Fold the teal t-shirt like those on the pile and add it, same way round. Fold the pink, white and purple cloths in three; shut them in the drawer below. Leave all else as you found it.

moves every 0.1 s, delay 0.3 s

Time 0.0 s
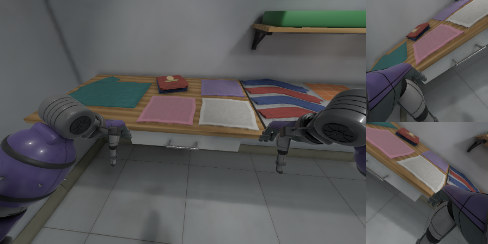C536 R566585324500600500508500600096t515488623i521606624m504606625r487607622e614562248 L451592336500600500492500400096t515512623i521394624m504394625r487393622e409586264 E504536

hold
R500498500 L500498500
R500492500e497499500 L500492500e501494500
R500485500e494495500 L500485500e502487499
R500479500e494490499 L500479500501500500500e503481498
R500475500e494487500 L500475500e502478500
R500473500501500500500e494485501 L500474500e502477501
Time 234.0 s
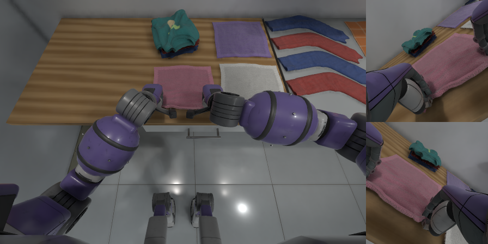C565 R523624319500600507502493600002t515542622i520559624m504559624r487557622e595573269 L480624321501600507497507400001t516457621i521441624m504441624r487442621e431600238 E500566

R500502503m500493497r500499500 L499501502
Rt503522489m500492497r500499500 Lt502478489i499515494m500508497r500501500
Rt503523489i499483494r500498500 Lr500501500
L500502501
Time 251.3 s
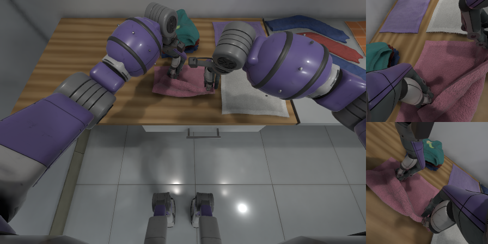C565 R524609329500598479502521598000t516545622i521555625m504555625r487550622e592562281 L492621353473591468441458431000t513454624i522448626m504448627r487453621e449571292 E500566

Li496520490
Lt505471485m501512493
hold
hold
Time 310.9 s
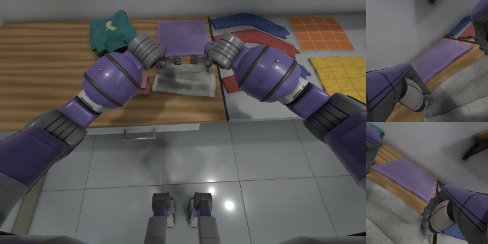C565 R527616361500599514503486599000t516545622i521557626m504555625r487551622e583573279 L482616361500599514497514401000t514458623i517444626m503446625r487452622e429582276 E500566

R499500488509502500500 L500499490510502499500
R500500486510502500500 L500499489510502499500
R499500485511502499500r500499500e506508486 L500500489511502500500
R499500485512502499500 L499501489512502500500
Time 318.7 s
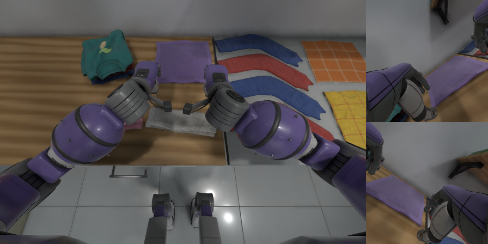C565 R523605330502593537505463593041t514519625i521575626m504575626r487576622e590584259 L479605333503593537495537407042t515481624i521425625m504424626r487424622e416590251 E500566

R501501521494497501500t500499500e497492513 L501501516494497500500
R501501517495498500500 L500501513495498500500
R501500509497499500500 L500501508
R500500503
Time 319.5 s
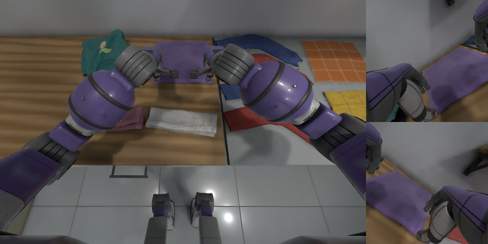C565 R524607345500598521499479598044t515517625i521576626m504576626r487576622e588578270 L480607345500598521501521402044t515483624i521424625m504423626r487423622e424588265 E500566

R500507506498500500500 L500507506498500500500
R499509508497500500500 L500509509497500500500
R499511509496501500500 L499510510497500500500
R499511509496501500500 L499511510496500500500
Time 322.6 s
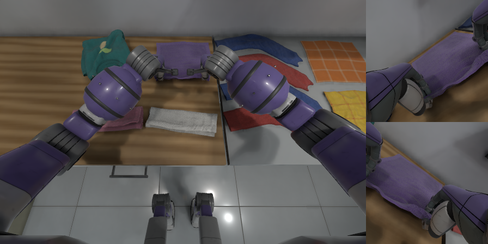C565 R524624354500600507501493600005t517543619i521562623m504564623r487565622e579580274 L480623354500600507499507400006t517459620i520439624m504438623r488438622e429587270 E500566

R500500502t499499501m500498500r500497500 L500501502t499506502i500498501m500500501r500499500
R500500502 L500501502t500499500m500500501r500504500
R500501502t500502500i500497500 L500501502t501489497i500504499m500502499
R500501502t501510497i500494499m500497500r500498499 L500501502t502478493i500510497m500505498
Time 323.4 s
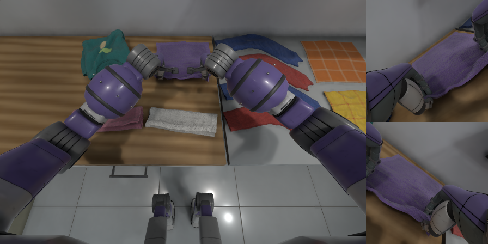C565 R524623355500600507501493600004t516540622i521558624m504560624r487558622e579580275 L480623355500600507500507400004t516458621i521441624m504439623r488440622e430587271 E500566

Rt503522490m501494498 L500500502t502481491m500506499
R500501502i500485494m500493497r500499500 L500501502t502480490i500514495m500507498r500502500
R500501502t503523489i500484494m500493498r500498500 L500501502t502479490i499514495
Li499515495m500507498r500502500
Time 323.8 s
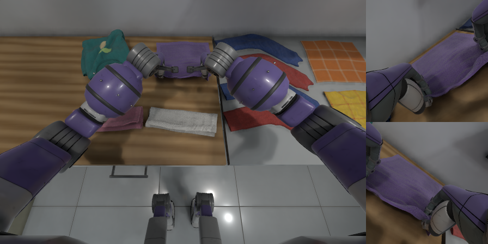C565 R524623356500600507501493600002t516541622i520558624m504558624r487556621e579579276 L480623356500600507500507400002t516458621i521441624m505440623r488442622e430587271 E500566

R500501501 L500500502t502478490
R500501501t502524488i498483493m500493497r500499500 Li499515494r500501500
Lt502477489i499516494m501507497r500502500
Lt502477489m501508497
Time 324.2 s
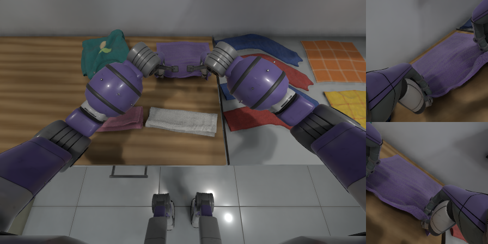C565 R524623356500600507501493600002t517541622i522558625m504557624r487554621e579579276 L480623357500600507499507400001t516458622i521442625m504442624r488444622e431587272 E500566

Rm501493497
L500501500t502476489
Lt502476488i498517493r499501500
Lm501508496
hold
R500500500 Lt501476488
R500498498501500500500 L500498498501500500500
R500495496 L500496496
R500493494502500500500 L500493494502500500500
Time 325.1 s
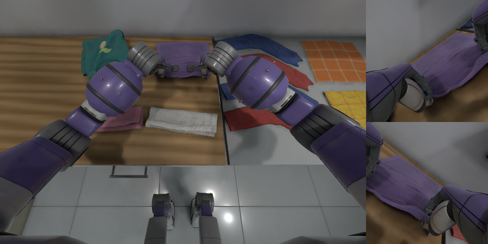C565 R524623357500600507501493600001t516541622i521558625m504557624r487554621e579579276 L480623357500600507500507400000t518458622i523442625m504443625r487447622e431586272 E500566

R500491494503500500500 L500491493503500500500
R500491492503500500500 L500491492503500500500
R500491490502500500500 L500492491502500500500
R500493488502500500500 L500493489502500500500
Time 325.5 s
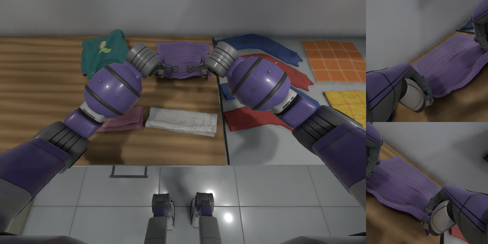C565 R524622355500600509501491600001t516541622i521558625m504557624r487554622e580579275 L480621355500600509499509400000t518457622i523442625m505443625r487447622e430587270 E500566

R499494488502500500500 L500494487502500500500
R500496487 L500495486
R500497485 L500496485
R500497483 L501496484
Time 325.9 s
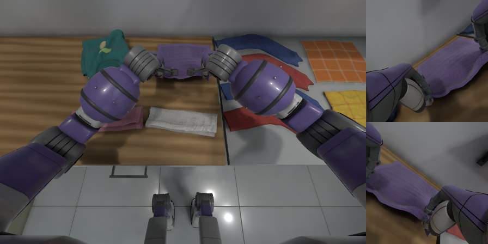C565 R524618351500599513501487599001t516541622i521558625m504557624r487554622e582579273 L480618352500599513499513401000t518457622i523441625m505443625r487447622e428588268 E500566

R500496483 L501497483500500500500
R500497482500500500500 L500497482e492501491
R500498482 L500498481e492500491
R500498480 L500498480
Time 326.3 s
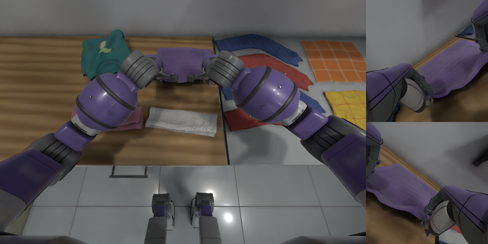C565 R524616345500599514501486599001t516541622i521558625m504557624r487554622e585580270 L480616346500599514500514401000t518457622i523441625m505443625r487447622e425589264 E500566

R500499480 L500499480
R500499480e507500493 L500499480
R500499481 L501499481
R500499482 L500499482
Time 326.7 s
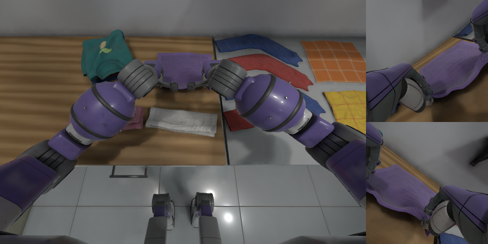C565 R523615338500599514501486599001t516541622i521558625m504557624r487554622e587582266 L480615338500599514500514401000t518457622i523441625m505443625r487447622e423590260 E500566

R500499483 L500500483
R500499484 L500500485
R500500487 L500500487
R500501492 L500500492
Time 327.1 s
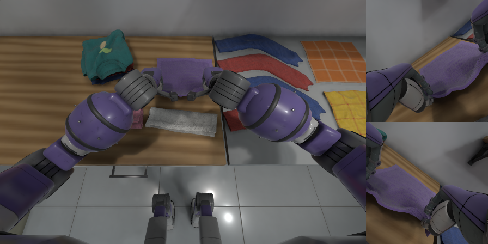C565 R523615330500599514501486599001t516541622i521558625m504557624r487554622e590582263 L480615330500599514499514401000t518457622i523441625m505443625r487447622e421591255 E500566

hold
hold
hold
hold
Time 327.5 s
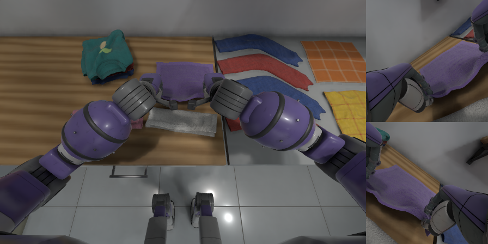C565 R523615324500599514501486599001t516541622i521558625m504557624r487554622e591583260 L480615325500599514499514401000t518457622i523441625m505443625r487447622e419592252 E500566

R500499502498500500500 L500499502498500500500
R500498504495500500500 L500498505495500500500
R500497506493500500500 L500497507493500500500
R500497507492500500500 L501497508492501500500
R500496508491501500500r500499500 L501497508491501500500
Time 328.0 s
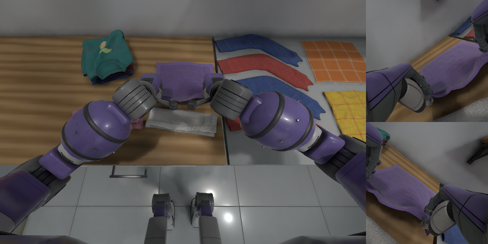C565 R523615324500599513501487599001t516541622i521558625m504557624r487554622e591583261 L480615325500599513499513401000t518457622i523441625m505443625r487447622e420592253 E500566

R500497508490501500500 L500497509490501500500
R500497509489501500500 L500497510489500500500
R501498509489500500500 L500498511489500500500m500508497
R501499510489500500500 L501499512489501500500
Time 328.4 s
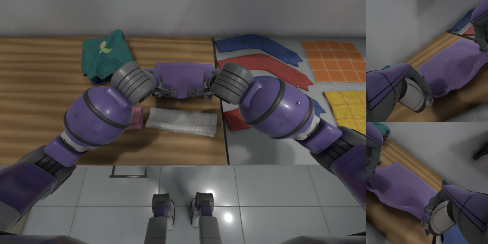C565 R524614327500600501501499600001t516541622i521558625m504557624r487554622e588581265 L480614327500600502499502400000t518458622i523442625m505443624r487447622e422591259 E500566

R500500510489501500500t503525488m500493497e491492516 L500500512489501500500
R500501511488501500500 L500500512488501501500t501475488
R500501511488501501500 L500501513488501501500r500501500
R501502511489501501500m500493497 L501502513489501500500i497517493
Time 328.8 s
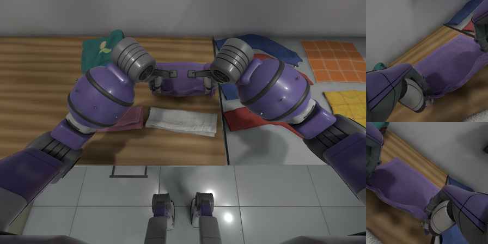C565 R524613330500599486502514599001t516541622i521558625m504557624r487553621e585579271 L480613331500599486498486401000t517458623i523442625m504443625r487447622e427588267 E500566

R500503511489501500500 L501503513489501500500m500508496
R500504511489501500500 L501504512489501500500t502474487i498518493
R500505511489501500500 L500505512489501500500
R501505511490501501500 L500505512490500501500
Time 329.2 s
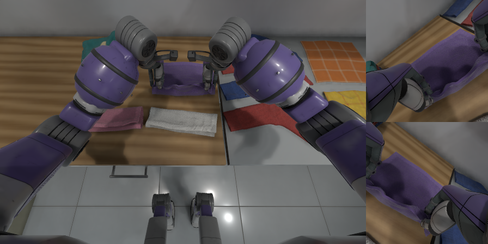C565 R524613334498595469503531595001t516540623i521558625m504556624r487553621e580576277 L480613336499595469497469405000t517458623i522442625m504443625r487448622e432584275 E500566

R501505510491500500500 L501505512491500501500m501508497
R501505510491500500500 L501505511491501500500e509485516
R500505509492501500500 L500506510492501500500e506485516
R500505508493501500500 L500505510494501500500r500501500e506486514
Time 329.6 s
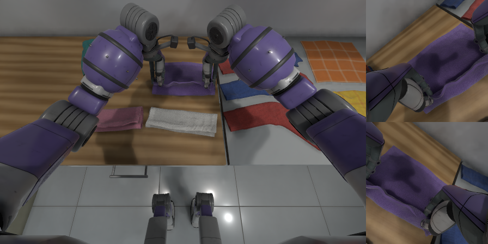C565 R524615338497589454504546589001t516540623i521557625m504556624r487553621e574574283 L480615340498589454496454411000t517458623i521442625m503444624r487448622e438580282 E500566

R500505506495500500500 L501504507495500500500e506488511
R500503504497500500500 L500502504497500500500m501508496
hold
hold
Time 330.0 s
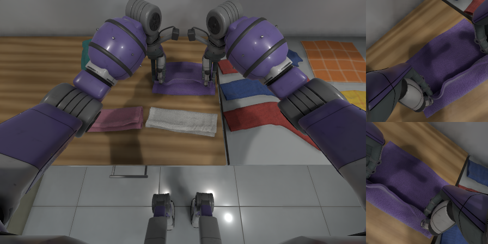C565 R524617341497582444505557582001t516540623i521557625m504556624r487553621e569571287 L481617344497583444495444418000t517459623i521443625m504444625r487448622e441574288 E500566

L500500500i498518493
hold
hold
Lt503472486
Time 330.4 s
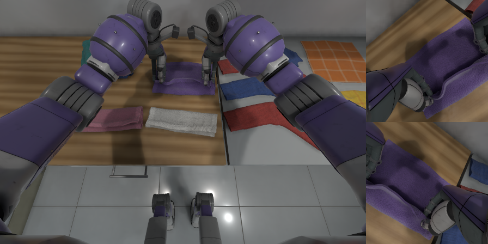C565 R524617342497581441505559581001t516540623i521557625m504556624r487553621e567570289 L481617345497581441495441419000t517459623i521443625m504445625r487449622e442572290 E500566

Rt502523490i499485495m501494498 Lt503473487
Rt502519493i499488496m501495499 Lt502480491i501514494m500506497r500499500
R500500501t501517494i499489497m501496499 L500500501t500495498i502505498m500501500r500495500e497497502
R500499502t501512495i499493497m500498499r500501500 L500499502t499506501i502498500m500496501r501493500
R500499502t500502499i500498499m500501500r500505500 L500499502t499506501i501499500m501497501
R500499502501500500500t499493501i500504500m500506501r500508500 L500499503501500500500t498510501i500495500m501494500r500493500
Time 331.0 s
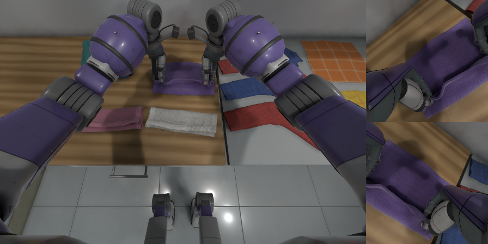C565 R524617342497581441505559581002t516540623i521557625m504556624r487553621e567570289 L481617345497581442495441419000t516459623i519443625m504445624r487449622e442572290 E500566

R501500503t499494501i501503501m500504501 L500499504t499506501i500498500m500497500r500497500
R501500504t499490500i500507500m500507500r500508500 L500499504t500506500i500495500m500495500r500494500
R500499505t500496500i500502500m500502500r500503500 L501499505501500500500t500501500i500498500m500498500r500497500e499495503
R500499506502500500500t500496500i500504500m500504500r500504500 L501499506502500500500t500502500i500497500m500497500r500496500e498495503
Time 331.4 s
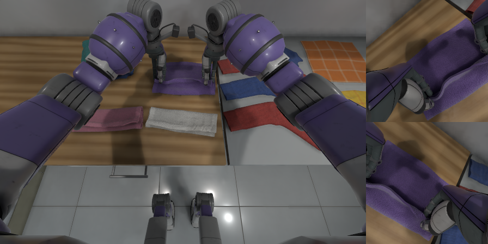C565 R524617343497581442505558581006t516537624i521558625m504558625r487557621e567570289 L481617346497581442495442419010t515465624i521440625m504440626r488441622e442571291 E500566

R500498507503500500500 L500499506502500500500
R501499508504500500500t500498500i500503500r500503500 L501499507503500500500t500502500i500498500m500498500r500498500
R500498509504500500500t500498500i500502500m500502500 L501499509504500500500
R501499510504500500500r500502500 L501499511505500500500t500502500i500498500m500498500r500498500
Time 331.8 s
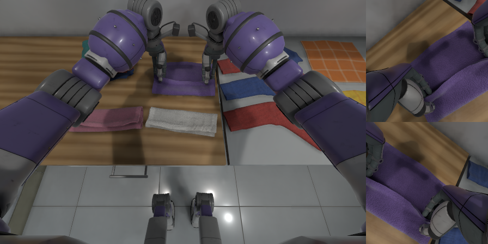C565 R524617345497582443505557582019t515530624i521563625m504564625r487564621e566569290 L481617348497582443495443418019t515470625i521436625m504436625r488436622e442569292 E500566

R501498512504500500500t500498500i500502500m500502500 L500498512505500500500t500502500
R501498512504500500500i500501500 L500498512504500500500t500502500i500498500
R500498512505500499500t500498500i500502500m500502500r500502500 L501498512504500499500t500502500m500499500r500499500
R501497512507500499500m500501500 L501497511506500499500i500498500m500498500r500499500
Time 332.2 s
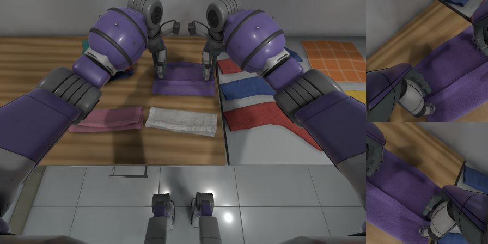C565 R525616349497585447505553585024t515528624i521566626m504567625r487567621e566568290 L481616352497585448495447415023t515472625i521434625m504434625r488433622e442568293 E500566

R501496511509500500500t500497500i500502500m500502500r500503500 L501495511509500499500t500502500r500498500
R501494510511500500500i500502500 L501494510511500500500t500503500i500498500m500498500r500497500
R500493509512500500500t500497500i500502500m500502500 L500493510512500500500t500502500r500498500
R500491508512500499500i500502500m500502500r500502500 L500492508512500499500t500503500i500497500m500497500r500497500
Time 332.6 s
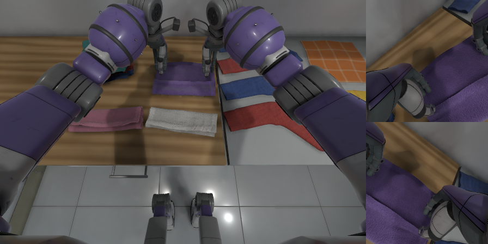C565 R525615354498589454505546588028t515526624i521568626m504569625r487569621e565567291 L481615357497588454495453412027t515474625i521432626m504432625r488432622e443567294 E500566

R501491508511500499500t500498500i500502500m500502500 L501491508512500499500i500498500m500498500r500499500
R501490508510500500500t501497500i500503500m500503500r500503500 L501490508511500500500t501503500i500497500m500497500r500497500
R501491508510500500500 L501491507509500500500r500499500
R501492507508500500500t500497500i500503500m500503500r500503500 L500492507508500499500t500503500i500497500m500497500r500496500
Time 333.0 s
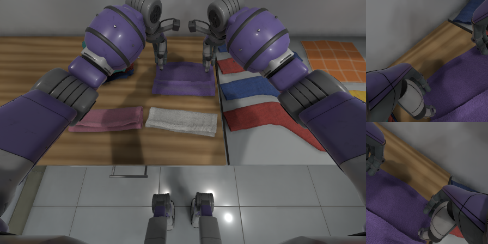C565 R525613359498595469505531595033t514523624i521571626m504571625r487571622e569568289 L482613362498595469494468405032t514477625i521430626m504430626r488429622e440569292 E500566

R500493505507500500500e506498499 L500492506507500499500t500503500
R500495503
L500498501502500500500
R500500500500500500500
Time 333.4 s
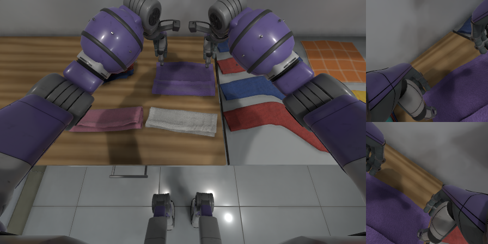C565 R526609362499598482505518598039t515520624i521574626m504574625r487575622e571569288 L482609365499598482494482402038t515480625i521426626m504426626r488426622e437570290 E500566

L500500500
R500501500 L500501500
R500503502501500500500 L500503501
R499506504502500500500 L499506503501500500500
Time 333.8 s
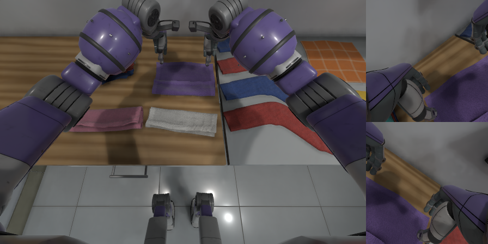C565 R526608363499599486505514599041t515519624i521575626m504575625r487576622e572568288 L482608367499599487494487401042t515482625i522425626m504425626r488424622e436570290 E500566

R499508505502500500500 L499508504502500500500
R499509505503500500500 L498509504503499500500
R500510505503500499500 L499510505503499500500
R500511506503500499500 L498511505503500500500
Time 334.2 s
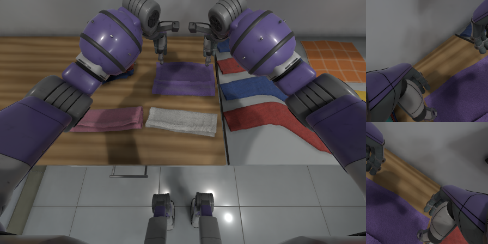C565 R526609364499599487505513599041t515519624i521575626m504575625r487576622e572569288 L482609367499599487494487401042t515482625i522425626m504425626r488424622e436571289 E500566

R500511506504500500500 L499511504504500500500
R499512505504500500500 L498512504504500500500
R499512503504499500500 L499512503504500500500
R499512502503499500500 L500512502504500499500
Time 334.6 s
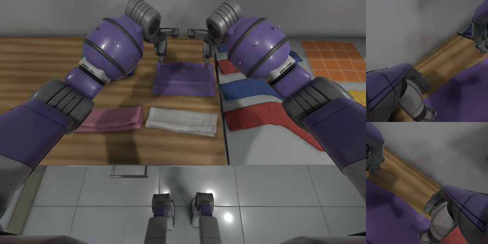C565 R525613367500600491505509599041t515519624i521575626m504575625r487576622e571570287 L481613369499600491495491401042t515482625i522425626m504425626r488424622e437572288 E500566

R501511502502500500500 L500511501
R500510502 L500510501
R500510501 L500509501
R499509501 L500509501
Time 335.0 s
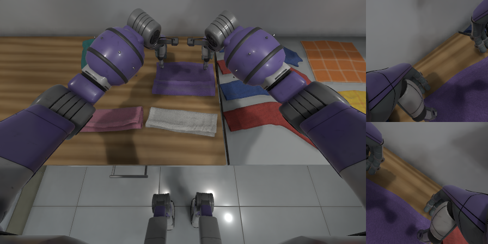C565 R525618368500600496505504600041t515519624i521575626m504575625r487576622e571572286 L481618371500600497495497400042t515482625i522425626m504425626r488424622e436575286 E500566

R500507501 L500507501
R500505500 L500506501
R500503500
hold
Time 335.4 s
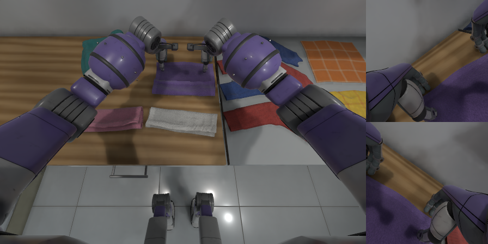C565 R525622369500600497505503600041t515519624i521575626m504575625r487576622e569574285 L481622371500600497495497400042t515482625i522425626m504425626r488424622e437576286 E500566

hold
R501501499t500501500i500499500m500499500r501497500 L499501499t500498500i499501500m500501500r500503500
Rt501507499i500496499m500498499r501493500 Lt500496500i499503500m500503500
R500501498t501516497i500491498m500495498r500494500 L500501498t501490498i500506499m500503499r500507500
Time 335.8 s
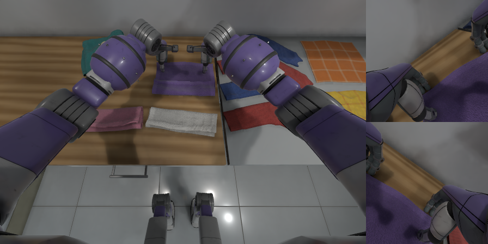C565 R525623369500600497505503600041t515519624i521575626m504575625r487576622e569574285 L481623372500600497495497400042t515482625i522425626m504425626r488424622e438576286 E500566

R500501498t502525494i499486497m500493498 L500501498t501480495i500511497m500506498r500506500
R500500498t502526491i499485496m500491498r500498500 L500501498t503471491i500516496m500509497r500505500
R500500499t502519493i500488497m500492499r500496500 Lt502476492i499514496m500508498r500503500
R500500499t501508498i500493499m500494500r500495500 L500500498i500510498m500507499r500504500
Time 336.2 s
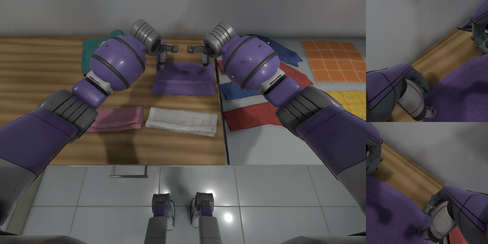C565 R525624368500600497505503600026t516529622i521569624m504571624r488570622e569574285 L481623371500600497495497400032t515476624i521430625m504428625r488429622e437576285 E500566

R500500498t500504500r500495500 L500500498t500496500i500505499r500505500
R500500498t500501500i500494499r500495500 L500501498t499502502i500502500r500505500
R500500498t499499501i500495499r500495500 L500501498t499505503i500501501m500501501r500505500
R500500498t499496503i500497500m500499501 L500501498t499507504i500499502r500504500
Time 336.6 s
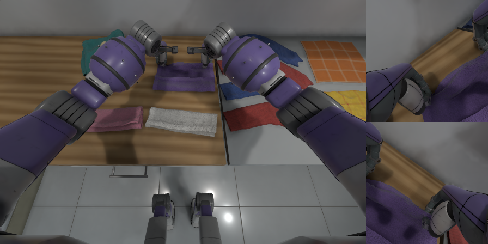C565 R525624368500600497505503600003t517544619i521562624m504563623r487565622e570575284 L481623370500600497495497400000t517452617i521443622m504438623r488434622e437577285 E500566

R500500498t499497502 L500500498t499507503r500503500
R499500498t500501500i500496499m500498500r500498500 L500501498t499506503m500501501r500503500
R499501498t500504499i500495499m500497500r500498500 L500501498t500503502
R500501498 L499501498t500501501i500501500m500502500e497499500
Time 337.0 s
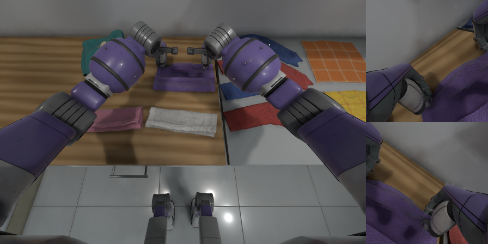C565 R525624367500600497505503600006t516541621i521561624m504562624r487560622e570575284 L481623369500600498495498400001t516456620i521442624m504439624r488440622e436577284 E500566

Rt500507498i499494498m500498499r500499500 L499502497t500499500i500503499m500503499r500502500e496499500
R500500498t501514494i499489496m500495498r500498500 Lt501494498i500506498m500504499
R500501498t502517493i499487496m500495498 L500501498t501491497i500507498m500504499
R500501498t502520491i500485495m500494498 L500501498t502484493i499511496m500506498
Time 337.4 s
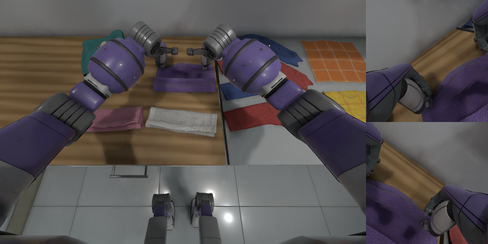C565 R525624366500600497505503600004t516541622i521559625m504559625r487558622e571575283 L481623369500600498495498400001t516457621i521443624m504440624r488443622e435577284 E500566

R500500498t503521490i500485494m500494498r500499500 L500501498t502484493i499511496m500506498r500502499
Rt503522490i499484494m501493498r500498500 L500501498t502484492i499513495m500506498
R500501498i498483493 L500501498m500505498r500502500
L500501498t503485493i499516494r500502500
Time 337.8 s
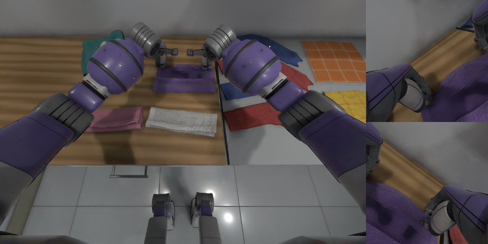C565 R525624365500600497505503600001t516542622i521559625m504558624r487556622e571575283 L481623368500600498495498400000t516452620i521445624m504445623r488444622e435577284 E500566

R501501498t503522489i499482493m500492497r500498500 Lr500502500
Lt503485492i499516493m501504499r500502500
Lt504484492i500517493r500502500
Ri500481493 Li500517493
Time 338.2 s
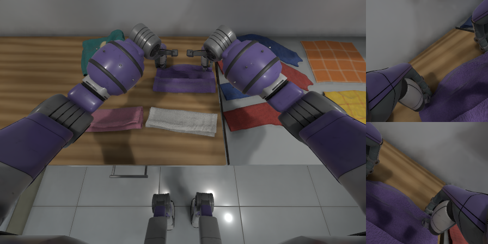C565 R525624365500600497505503600000t515543622i520559625m505557624r487554622e572576282 L481623367500600498495498400000t515450619i520444625m504448622r488447622e434578283 E500566

Rt503523489
L500500500m500505498r500501500
Rm500492496r500499500 Lt503484491
Rt503524488i500481492 Li496517493
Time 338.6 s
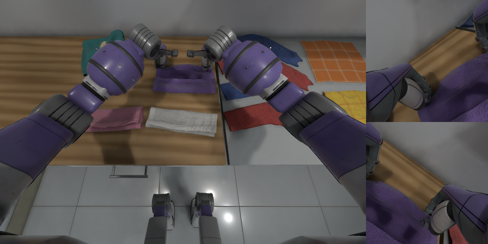C565 R525623364500600497505503600000t515543622i520559626m504557625r487553622e572576282 L481624367500600497495497400000t516449620i523445625m504449623r488449621e434578283 E500566

Lr500501500
hold
R499501500 Lt504483491i502520492
hold
L500498500
L500494501
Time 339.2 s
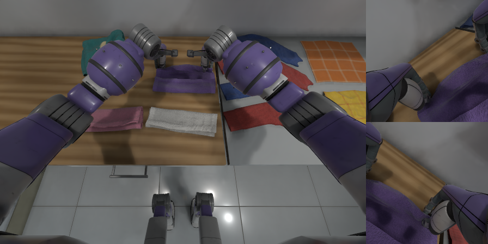C565 R525624364500600497505503600000t515543622i522558625m503557625r487552622e572576282 L481623367500600497495497400000t514450620i516443626m504450623r488451622e434578283 E500566

L500491502
L500490502
L500490501m501504498
L500492501
L500496501
